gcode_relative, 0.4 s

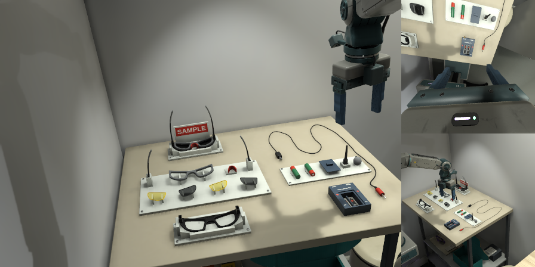R 471 -85 255, -3 -3 -100, 26 -97 2, 87. Camera -210 304 621, 88 -5 -46, -11 -99 -11

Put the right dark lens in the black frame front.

G91 G1 X30.3 Y99.7 Z-33.7 A-1.4 B1.7 C17.8 S72.0
